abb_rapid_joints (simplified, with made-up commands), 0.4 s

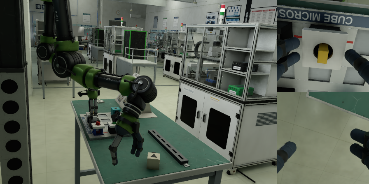R joints 50 2 88 -39 -99 -78, 267 -549 128, 0 0 -100, 91 42 0, 76, tips 0 -47 145, 12 46 147, -12 46 147. L joints -45 -13 91 -27 -106 -45, 276 86 64, -1 -3 -100, -1 100 -3, 63, tips 0 40 145, 12 -40 147, -12 -40 147. Torso joints 836. Base. Camera 16 -1213 530, 38 89 -24, 93 -37 7
T_ROB_R: MoveAbsJ [50.0,1.5,87.5,-39.0,-99.0,-77.9], v10, fine, tool0;
T_ROB_R: g_MoveTo 76.0;
T_ROB_R: Set_thumb [0.0,-47.0,145.5];
T_ROB_R: Set_index [11.5,46.1,146.9];
T_ROB_R: Set_middle [-11.5,46.2,147.0];
T_ROB_L: MoveAbsJ [-45.3,-13.0,91.5,-26.6,-106.5,-45.5], v10, fine, tool0;
T_ROB_L: g_MoveTo 62.7;
T_ROB_L: Set_thumb [0.0,40.0,145.2];
T_ROB_L: Set_index [11.5,-39.8,146.6];
T_ROB_L: Set_middle [-11.5,-39.9,146.8];
Set_torso [835.6];
Set_base [0.0,0.0,0.0];

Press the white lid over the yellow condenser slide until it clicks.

T_ROB_R: g_MoveTo 76.2;
T_ROB_R: Set_thumb [0.0,-47.2,145.5];
T_ROB_R: Set_index [11.5,45.8,146.7];
T_ROB_R: Set_middle [-11.5,46.6,147.0];
T_ROB_L: MoveAbsJ [-46.0,-13.4,93.6,-27.3,-108.5,-45.6], v30, fine, tool0;
T_ROB_L: g_MoveTo 64.8;
T_ROB_L: Set_thumb [0.0,41.5,145.2];
T_ROB_L: Set_index [11.5,-40.6,146.6];
T_ROB_L: Set_middle [-11.5,-40.8,146.8];
Set_base [0.1,0.0,0.0];
